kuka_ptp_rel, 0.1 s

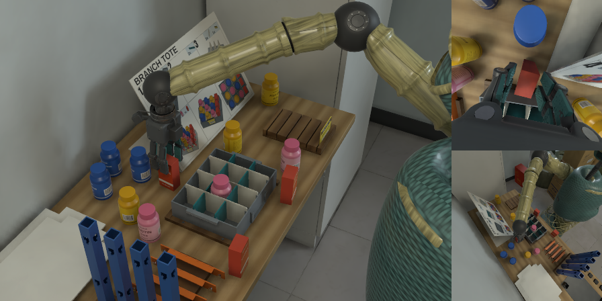R joints 121 -18 64 70 -47 -71 45, 652 406 96, 0 1 -100, 47 -88 -1, 49. Torso joints 465. Base. Camera -461 813 1187, 66 -34 -67, -47 -88 -1

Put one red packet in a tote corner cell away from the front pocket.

GRIP(29.9)
